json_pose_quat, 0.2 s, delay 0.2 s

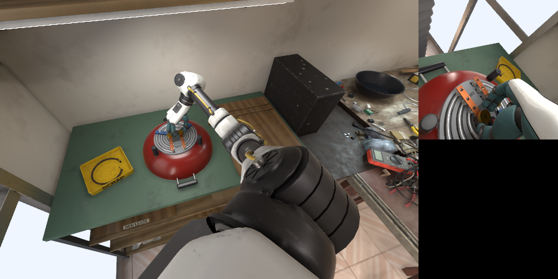R 471 -388 145, 0 0 -100, 22 97 0, 29, tips 15 25 125, 23 69 126, 6 69 125, -10 40 66, -22 39 59. Base. Head -51 51. Camera 39 -65 732, 40 -49 -78, -78 -63 0
{"arm": {"position": [0.471, -0.388, 0.145], "rotation": [0.000, 0.112, 0.994, 0.000], "gripper": 0.029, "thumb": [0.015, 0.025, 0.125], "index": [0.023, 0.069, 0.126], "middle": [0.006, 0.069, 0.125], "ring": [-0.010, 0.040, 0.066], "little": [-0.022, 0.039, 0.059]}, "base": [0.000, 0.000, 0.000], "head": [-0.890, 0.888]}

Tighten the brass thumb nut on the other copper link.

{"arm": {"position": [0.471, -0.388, 0.143], "rotation": [-0.001, -0.005, 1.000, 0.002], "gripper": 0.028, "middle": [0.006, 0.068, 0.126], "little": [-0.022, 0.040, 0.059]}}
